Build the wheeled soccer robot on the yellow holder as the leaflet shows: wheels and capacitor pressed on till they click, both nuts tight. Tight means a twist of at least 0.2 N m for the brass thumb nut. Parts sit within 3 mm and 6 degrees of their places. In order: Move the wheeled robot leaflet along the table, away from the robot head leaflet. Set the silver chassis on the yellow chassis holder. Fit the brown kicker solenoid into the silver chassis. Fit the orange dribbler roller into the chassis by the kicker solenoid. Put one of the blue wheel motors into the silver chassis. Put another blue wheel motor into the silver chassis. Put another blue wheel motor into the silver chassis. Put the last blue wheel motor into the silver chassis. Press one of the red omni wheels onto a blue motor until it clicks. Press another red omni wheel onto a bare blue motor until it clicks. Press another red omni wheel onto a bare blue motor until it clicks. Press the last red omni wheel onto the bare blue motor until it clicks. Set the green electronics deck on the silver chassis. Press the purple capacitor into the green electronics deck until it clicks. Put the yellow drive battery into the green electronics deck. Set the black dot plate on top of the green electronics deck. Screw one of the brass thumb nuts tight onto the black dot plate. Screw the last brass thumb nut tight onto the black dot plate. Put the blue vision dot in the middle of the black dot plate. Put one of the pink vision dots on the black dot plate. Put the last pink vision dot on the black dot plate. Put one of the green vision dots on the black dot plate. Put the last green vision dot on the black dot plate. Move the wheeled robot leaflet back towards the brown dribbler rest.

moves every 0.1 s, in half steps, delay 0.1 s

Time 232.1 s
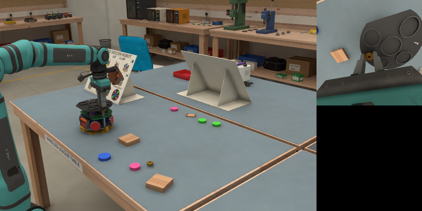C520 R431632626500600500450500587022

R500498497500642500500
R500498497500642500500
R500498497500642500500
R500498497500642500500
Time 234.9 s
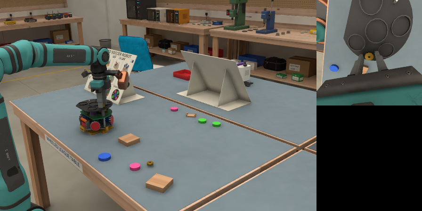C520 R431633626500600501516499599033

R499498499500358497500
R500498497501358499500
R499498496500358500500
R499496496500358500500
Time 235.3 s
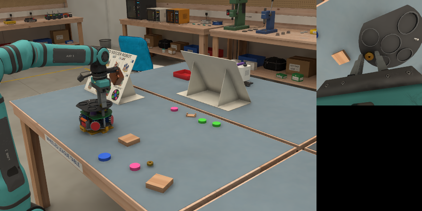C520 R431633626500600501440499580033

R499496499500358500500
R499498499501358499500
R499498499501360499500
R499498499501360499500
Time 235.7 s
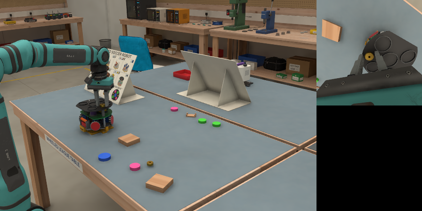C520 R431633626500600501401500513033

R499498499499358499500
R500498497499358499500
R500498497499358499500
R500498497500358500500
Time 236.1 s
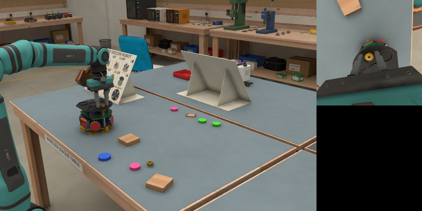C520 R431633626500600501422501437033

R499498499500358500500
R499498499499358499500
R499498499500360497500
R499498499500360497500
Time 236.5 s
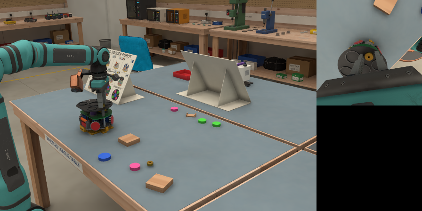C520 R431633626500600501491501400033

R499498499499358499500
R499496499499380499467
R499496499499424499500
R500498497500486500500
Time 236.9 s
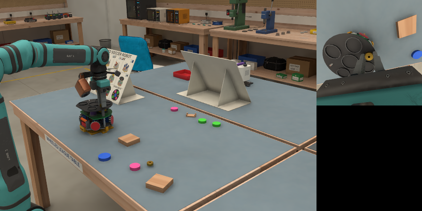C520 R431633626500600501561501421022

R500498497500552500500
R500498497500602500500
R500498497500632500500
R500498497501642501500
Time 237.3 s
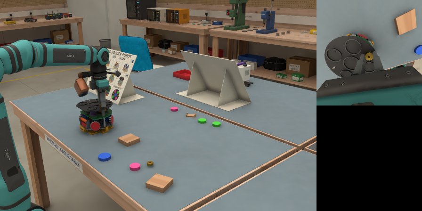C520 R431633626500600501538501408021

R500498497500644503500
R500498497500644503500
R500498497501644501500
R500498497501644501500
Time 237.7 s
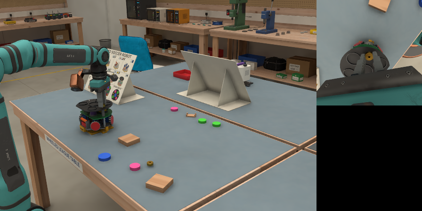C520 R431633626500600500460500408021

R500498497501642501500
R500498497501642501500
R500498497501644501500
R500498497501644501500
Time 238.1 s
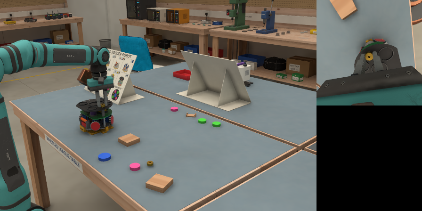C520 R431633626500600501406500465021

R500498497501644501500
R500498497501644501500
R500498497501644501500
R500498497501644501500
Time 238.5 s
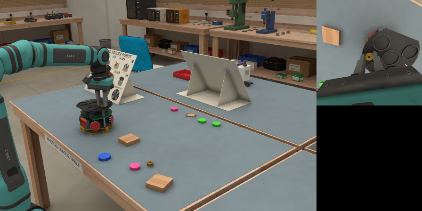C520 R431633626500600501410499544021

R500498497501642501500
R500498497500642503500
R500498497500642503500
R500498497500642503500
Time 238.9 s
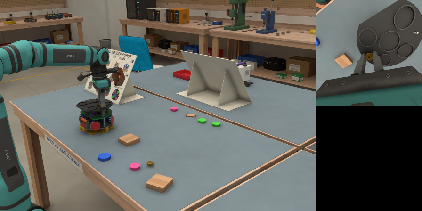C520 R431633626500600502470499595021

R500498497500642500500
R500498497500642500500
R500498497499642501500
R500498497499642501500
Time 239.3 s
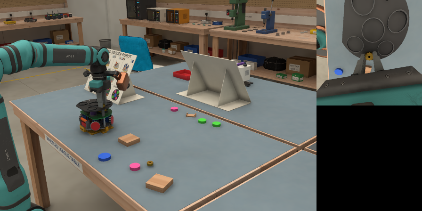C520 R431633626500600502548498588021

R500498497500642503500
R500498497500642503500
R500498497500642503500
R500498497500638503500
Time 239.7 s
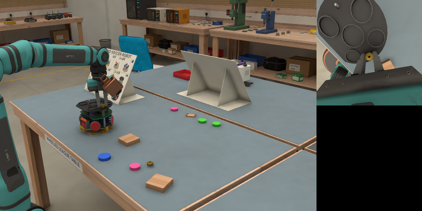C520 R431633626501600502597499526021

R500498497499604501500
R500498497499562501500
hold
hold
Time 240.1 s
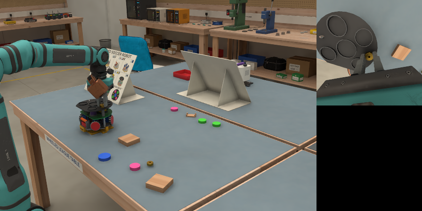C520 R431633626501600501596500471021

hold
hold
R500498497500496500512
R500498497500488500500
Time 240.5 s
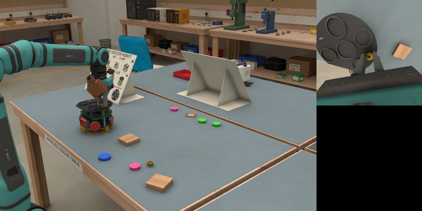C520 R431633626501600501595500470025

R499498499500450500500
R499498499500410500500
R499498499500376500500
R499498499500362500500
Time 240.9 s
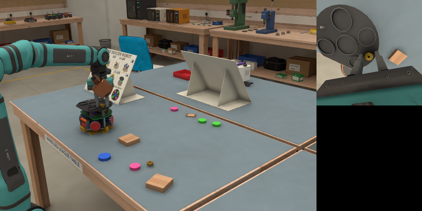C520 R431633626500600501600500500033

R499498499499358499500
R499498499500358497500
R499498499500358497500
R500496497501358499500
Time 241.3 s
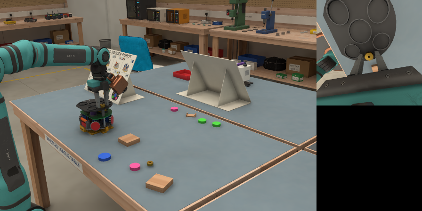C520 R431633626500600500570500572033

R500496497500358500500
R500498497500358500500
R499498499499358499500
R499498499500358497500
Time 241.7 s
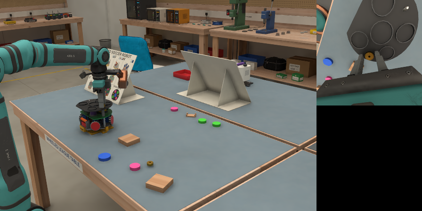C520 R431633626500600500497500600033

R499498499501358499500
R499498499500358500500
R500498497500358500500
R500498497500358500500
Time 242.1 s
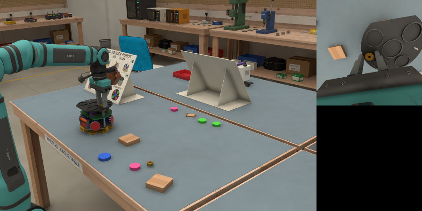C520 R431633626501600500426501567033

R500498497500358500500
R499496499500358500500
R499496499499358499500
R499496499499358499500
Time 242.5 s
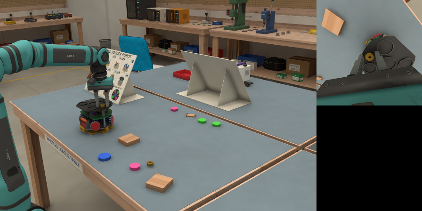C520 R431633626501600501400501492033

R499498499499358499500
R499498499500358500500
R499498499500358500500
R500498497500358500500
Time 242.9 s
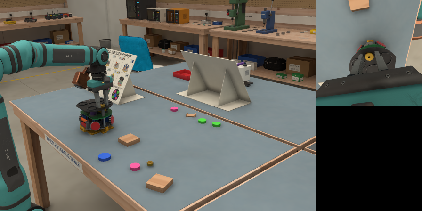C520 R431633626501600501437502423033

R500498497499358499500
R499498499499358499500
R499498499499358499500
R499498499499358499500
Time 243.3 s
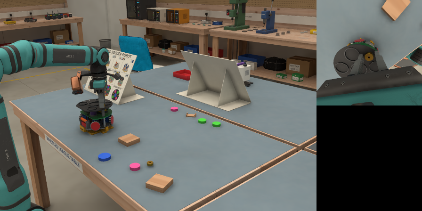C520 R431633626501600502512502401033

R499498499499380499467
R499498499499424499500
R499498499499486499500
R500498497500554500500
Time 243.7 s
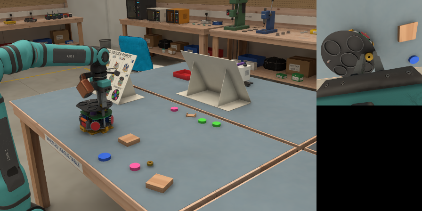C520 R431633626500600501567501426022

R500498497500604500500
R500498497501630501500
R500498497501640501500
R500498497501642501500
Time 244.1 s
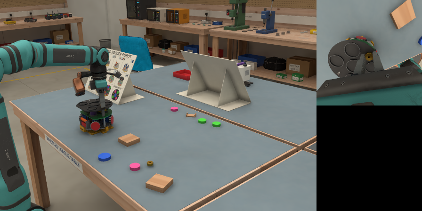C520 R431633626501600501520501402021

R500498497501642501500
R500498497501642501500
R500498497503644500500
R500498497503644500500
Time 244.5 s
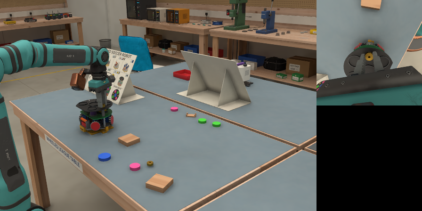C520 R431633626501600500444501417021

R500498497503644500500
R500498497503642500500
R500498497503642500500
R500498497503644500500
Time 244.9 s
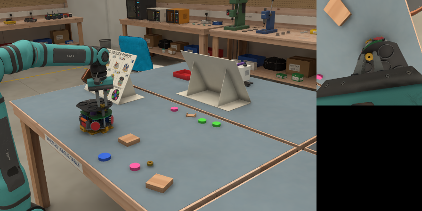C520 R431633626500600500401500484021

R500498497501644499500
R500498497500644500500
R500498497500642500500
R500498497500642500500
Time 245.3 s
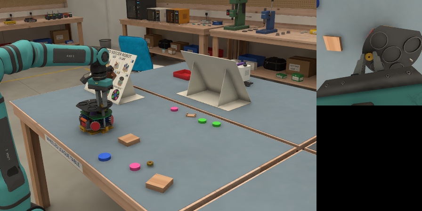C520 R431633626500600500420500560021

R500498497500642500500
R500498497500642500500
R500498497501642501500
R500498497501644501500
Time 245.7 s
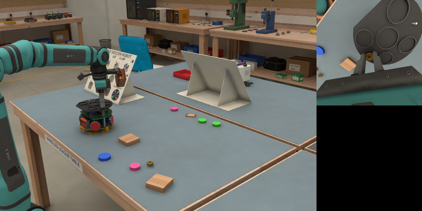C520 R431633626500600500488500599021

R500498497501644501500
R500498497500644500500
R500498497500642500500
R500498497500642500500
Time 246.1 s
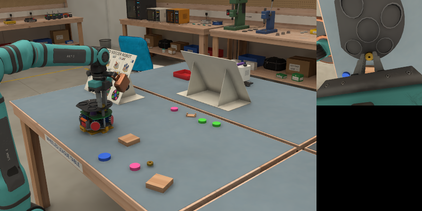C520 R431633626500600501564500577021

R500498497500642500500
R500498497501642501500
R500498497501640501500
R500498497501606501500
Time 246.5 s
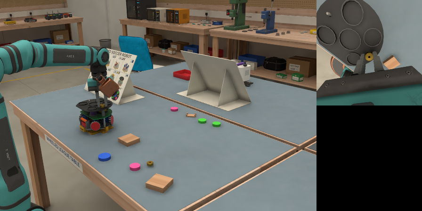C520 R431633626500600501600500508021

R500498497500562500500
hold
hold
hold
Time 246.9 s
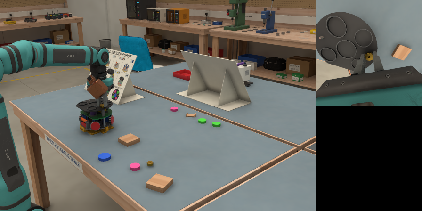C520 R431633626501600501596500471021

hold
R500498497500498500512
R500498497500490500500
R500498497500452500500
R499498499500410500500
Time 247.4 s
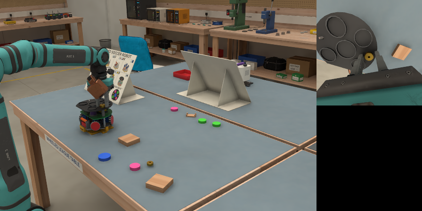C520 R431633626501600501596500472033

R499498499499376499500
R499498499499362499500
R497498497499360499500
R497498497499358499500
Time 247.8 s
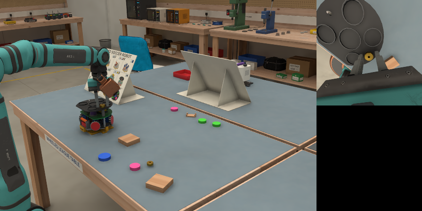C520 R431633626500600501596500530033

R500498497500358497500
R500498497500358497500
R500498497501358499500
R499496499500358500500
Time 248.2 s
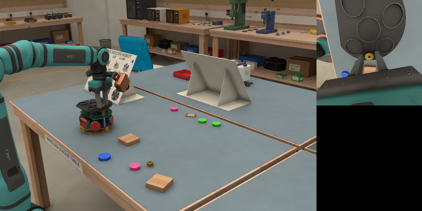C520 R431633626501600500545499589033

R499496499499358499500
R499498499499358499500
R499498499500360497500
R500498497500360500500
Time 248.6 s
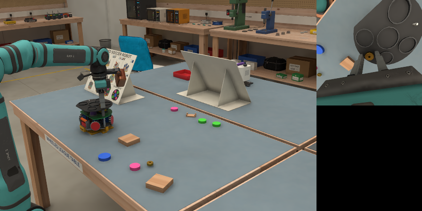C520 R431633626501600500467500594033

R500498497500358500500
R500498497500358500500
R499498499500358500500
R499496499500358500500
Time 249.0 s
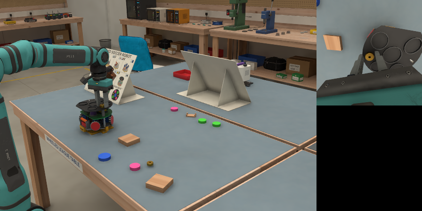C520 R431633626501600501409501541033

R499498499499358499500
R499498499499358499500
R499498499499358499500
R499498499499360499500
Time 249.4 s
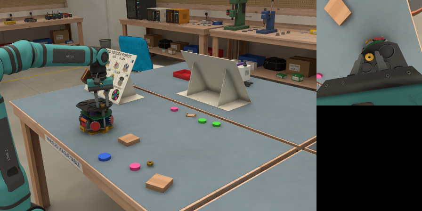C520 R431633626501600501407502463033

R500498497500360500500
R500498497499358499500
R500498497499358499500
R499496499499358499500
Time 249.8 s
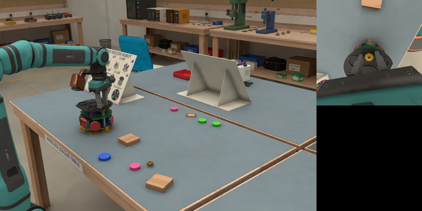C520 R431633626501600502462502408033

R499496499499358499500
R499498499499358499500
R499498499499378499500
R499498499499422499500
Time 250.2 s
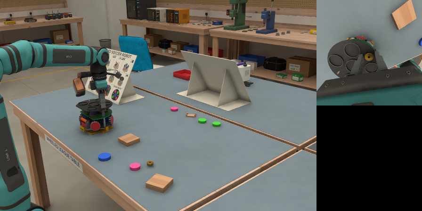C520 R431633626500600502540502409033

R499498499499462499500
hold
hold
hold
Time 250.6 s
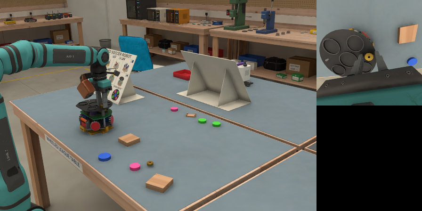C520 R431633626500600501569501428033

R499498499500504500467
R499498499500512500500
R499498499500544500500
R500498497501580501500
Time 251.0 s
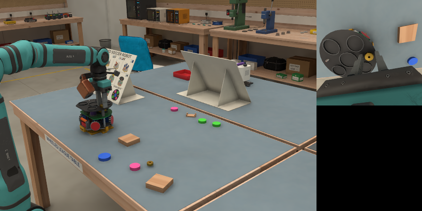C520 R431633626501600501567500426033

R500498497501610501500
R500498497501622501500
R500498497501626501500
R500498497501626501500
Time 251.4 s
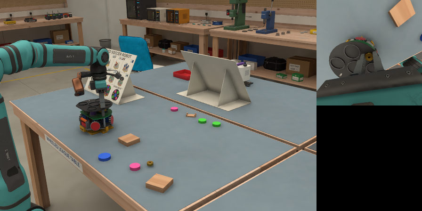C520 R431633626501600501514501401022

R499498499501626501500
R499498499503626503500
R499498499503628503500
R499498499503628503500
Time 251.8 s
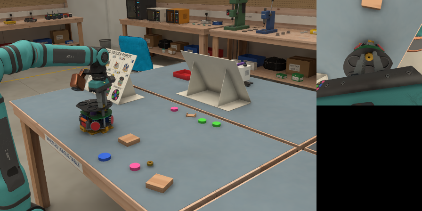C520 R431633626501600501445501416021

R500498497501628501500
R500498497501626501500
R500498497501626501500
R500498497501622501500
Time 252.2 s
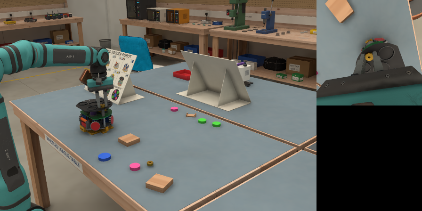C520 R431633626500600501404501473021

R500498497503600500500
R500498497503574500500
R501498499501554499500
R501498499500546500500
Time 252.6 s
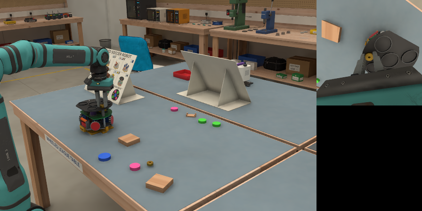C520 R431633626501600501404500528021

R501498499500542500500
R501498499500542500500
R501498499500542500500
R501498499500542500500
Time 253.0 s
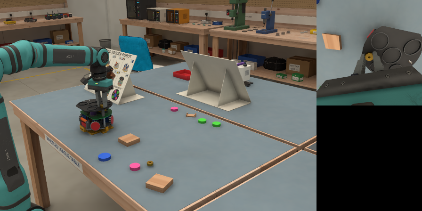C520 R431633626501600501414500550021

R501498499500542500500
R499498499500498500500
hold
hold
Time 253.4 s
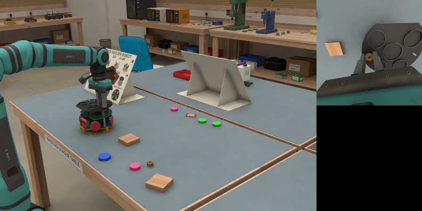C520 R431633626501600501422500562021

hold
hold
R500498497500514500500
R500498497500530500500
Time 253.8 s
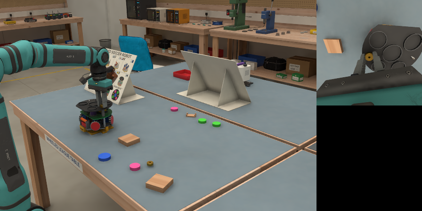C520 R431633626500600501418500558021

R501498499500542500500
R503498500500548500500
R503498500500550500500
R503498500500548500500
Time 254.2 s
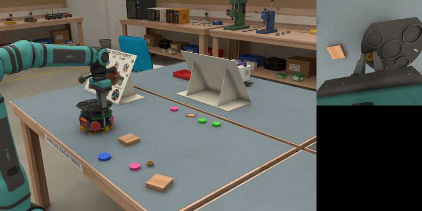C520 R431633626500600501433500574021

R503498500501534499500
R501498499501520499500
hold
hold
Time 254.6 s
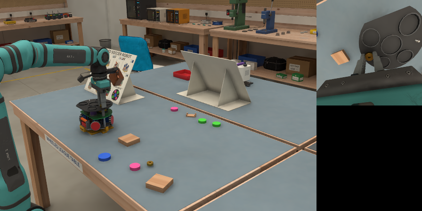C520 R431633626500600501447500585021

hold
R501498499500514500500
R501498499500526500500
R501498499500526500500
hold
